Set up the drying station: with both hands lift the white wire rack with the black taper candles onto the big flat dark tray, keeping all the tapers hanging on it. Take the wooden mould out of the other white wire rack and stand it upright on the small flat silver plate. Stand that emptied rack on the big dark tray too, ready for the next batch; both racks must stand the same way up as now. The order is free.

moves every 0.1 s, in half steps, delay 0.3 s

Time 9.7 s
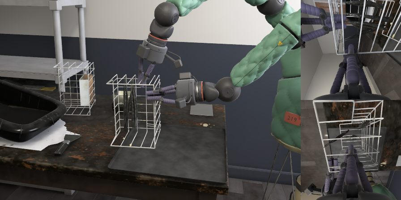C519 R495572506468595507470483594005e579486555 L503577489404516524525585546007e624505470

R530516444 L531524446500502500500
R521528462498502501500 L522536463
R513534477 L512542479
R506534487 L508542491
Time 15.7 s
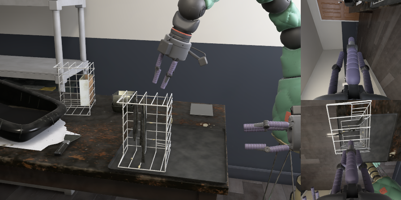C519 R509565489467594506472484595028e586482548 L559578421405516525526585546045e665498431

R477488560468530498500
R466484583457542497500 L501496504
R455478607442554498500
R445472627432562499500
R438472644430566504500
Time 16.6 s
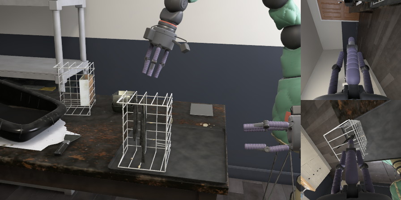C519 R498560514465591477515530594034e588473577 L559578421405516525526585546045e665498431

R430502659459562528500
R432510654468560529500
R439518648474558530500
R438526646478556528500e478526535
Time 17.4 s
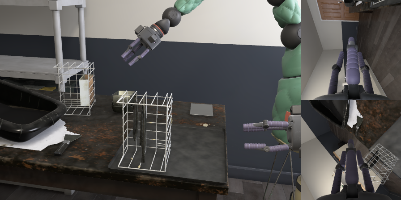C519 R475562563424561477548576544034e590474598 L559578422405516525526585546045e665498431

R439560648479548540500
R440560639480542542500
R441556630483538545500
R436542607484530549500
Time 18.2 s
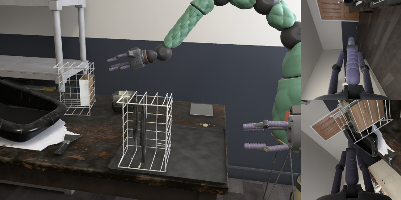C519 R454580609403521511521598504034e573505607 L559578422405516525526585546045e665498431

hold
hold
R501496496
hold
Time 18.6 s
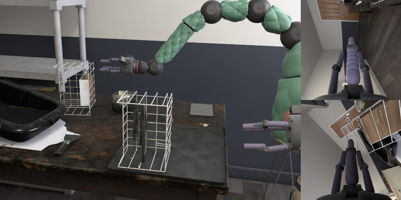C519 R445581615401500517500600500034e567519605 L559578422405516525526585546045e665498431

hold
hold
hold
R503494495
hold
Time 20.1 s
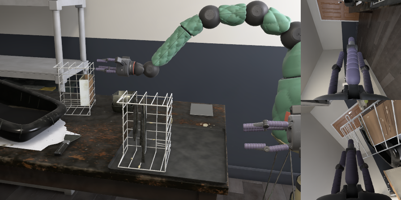C519 R439581615401498517498600500034e565525604 L559578422405516525526585546045e665498431

R463492508
R476494504
hold
hold
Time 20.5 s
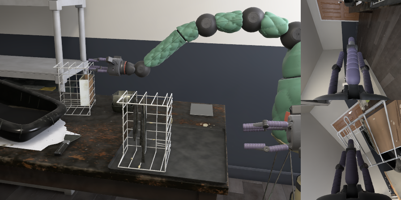C519 R430581616401498517498600500034e562533602 L559578422405516525526585546045e665498431

R503494501500500500466
hold
hold
R504496499
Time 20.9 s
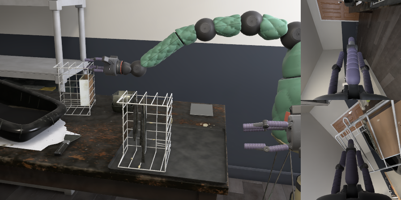C519 R427580617401498517498600500034e562535601 L559578422405516525526585546045e665498431

hold
hold
hold
hold
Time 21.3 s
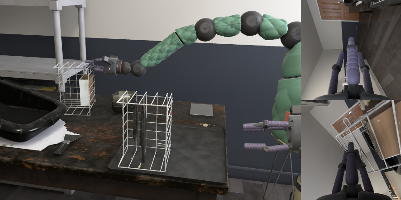C519 R427581617401498517498600500007e562535602 L559578422405516525526585546045e665498431

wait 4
R506492498
hold
hold
hold
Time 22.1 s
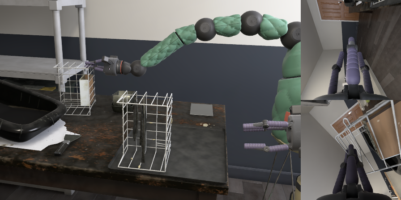C519 R427581617401498517498600500006e562535602 L559578422405516525526585546045e665498431

R504480501
R504464501
R504440501
R504418499
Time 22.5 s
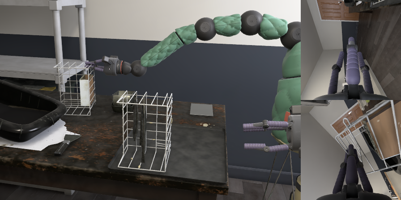C519 R427581617401499517499600500006e562534602 L559578422405516525526585546045e665498431

R504400499
R502388499
R502390499
R504402501
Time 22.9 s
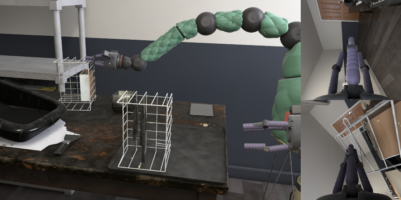C519 R428571617401499517499600500006e563526602 L559578422405516525526585546045e665498431

R504424501
R504442501
R504462499
R504478499499500504500
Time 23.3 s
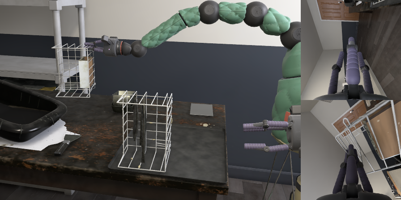C519 R428555617401499517499600500006e566515603 L559578422405516525526585546045e665498431

hold
hold
R504492499501500502500
hold
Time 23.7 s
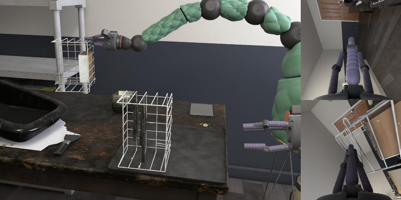C519 R428552617401498517498600499006e566512603 L559578422405516525526585546045e665498431

R504492499
R510492497501498502500
R518492492501492502500
R536492486501484502500
R553494476501476502500
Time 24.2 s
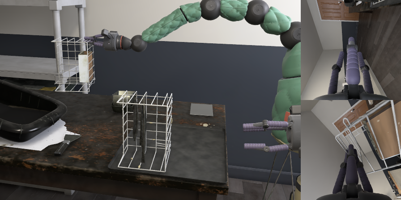C519 R428552617401498517498600500006e566512603 L559578422405516525526585546045e665498431

R570494469501468502500
R584494460501460502500
R591494456501454502500
R596496452500452500500
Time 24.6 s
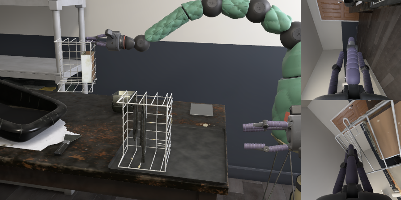C519 R433551614400498508498600500006e570506606 L559578422405516525526585546045e665498431

R595496450500450500500
R595496448500450500500
R594496446501450502500
R592494447501450502500
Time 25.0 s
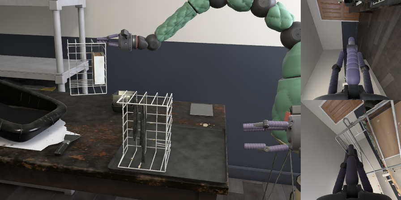C519 R447551607401498483498600499006e577497612 L559578422405516525526585546045e665498431

R592494445501450502500
R590494446501450502500
R587496444501450502500
R585496443499452503500
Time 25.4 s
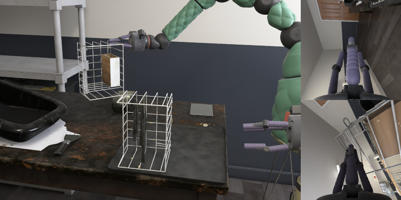C519 R461551599410499457499600499006e582493616 L559578422405516525526585546045e665498431

R584496441499452503500
R585496439498452501500
R585496437501450502500
R582496436501450502500
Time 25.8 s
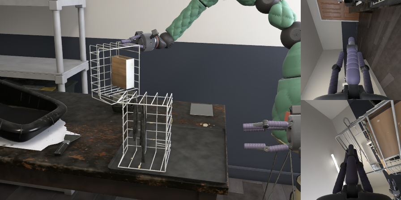C519 R475551590425499434499600499006e584491618 L559578422405516525526585546045e665498431

R581498434501450502500
R583502431498450501500
R583512431498454501500
R581524432498458501500
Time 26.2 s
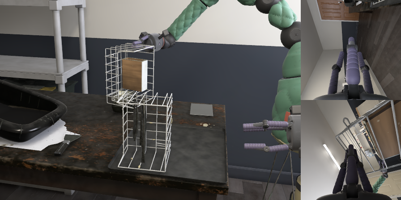C519 R488551580445499416499600499006e584491619 L559578422405516525526585546045e665498431

R578540437498466501500
R571552441498474501500
R567562447498480501500
R562568452498484501500
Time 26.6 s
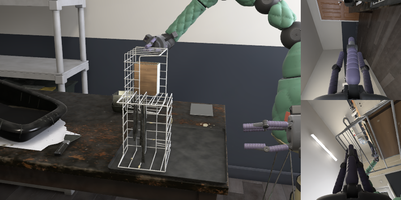C519 R500554569468499405500600499006e582493617 L559578422405516525526585546045e665498431

R554568459498488501500
R544564467500490500500
R532560477
R522550484500496500500
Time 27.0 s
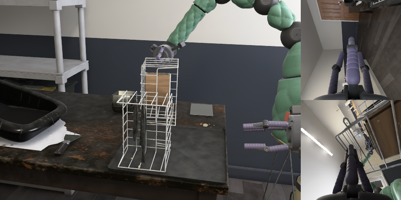C519 R511565561479499402500600499006e579498616 L559578422405516525526585546045e665498431

R514542491
R507534496498498501500
R504522499
hold
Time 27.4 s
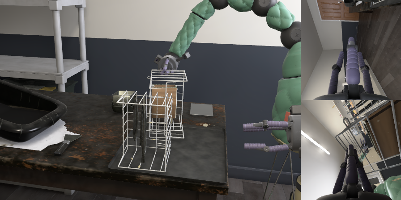C519 R516575557482499402500600499006e576504616 L559578422405516525526585546045e665498431

R504500501
hold
hold
hold
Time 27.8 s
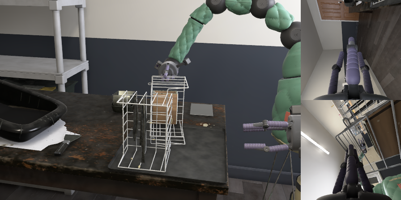C519 R516579557483499401500600499006e575507616 L559578422405516525526585546045e665498431

hold
hold
R502496499
hold
hold
R502496499
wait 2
R502498499500500500527
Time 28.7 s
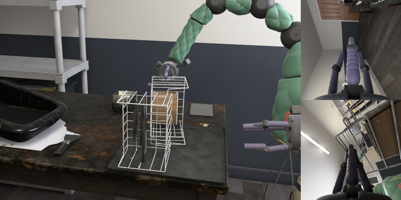C519 R516580557483499401500600499006e575507616 L559578422405516525526585546045e665498431

hold
hold
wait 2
R504496501
R505496509
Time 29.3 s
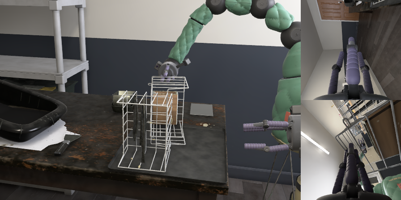C519 R516580557483499401500600499030e575507616 L559578422405516525526585546045e665498431

R508496525
R511496547
R515496571
R517498579
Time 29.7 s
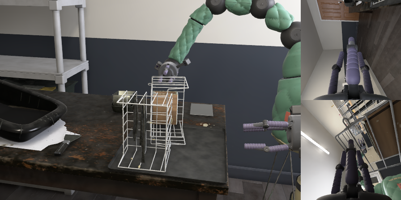C519 R516580558483499401500600499033e575507616 L559578422405516525526585546045e665498431

R515498571
R512498549
R509496527
R506496511
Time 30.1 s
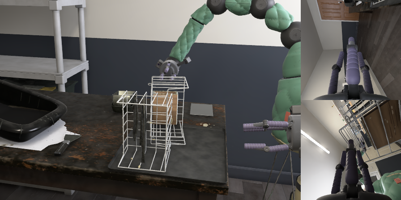C519 R518580569483499401500600499033e577508622 L559578422405516525526585546045e665498431

hold
hold
R510482497502508499540
R515466493504518499540
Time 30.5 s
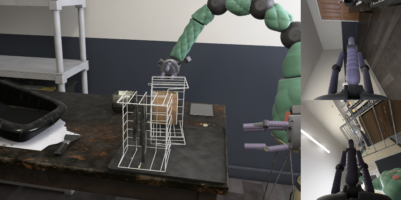C519 R519580573483499401500600499033e578508623 L559578422405516525526585546045e665498431

R525440488508534498540
R537422484510546497540
R544408481511556494540
R551404481513560494540
R555410480515564493540
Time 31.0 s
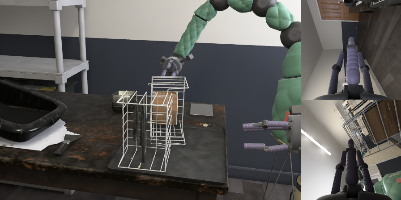C519 R521575572472501404501600501035e585496622 L559578422405516525526585546045e665498431

R556424480517568493526
R559448481517570493500
R558474483515570493500
R556502486515568493500
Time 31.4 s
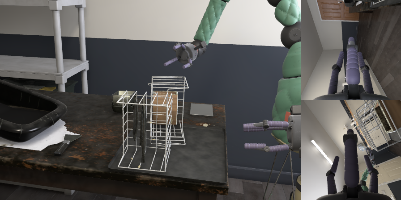C519 R528560569441509420506600507101e605473615 L559578422405516525526585546045e665498431

R551526488515566493500
R548544491515562493500
R546566493513562494500e477538455
R547582495513562494500
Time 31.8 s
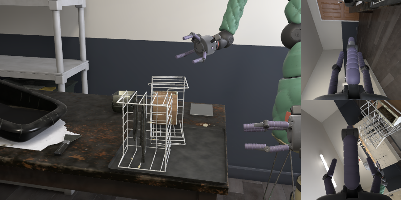C519 R537556565416517449513598512102e619464607 L559578421405516525526585546045e665498431

R546594493515562493500
R544600492517562493500
R538602488517564493500
R527600479517566494500
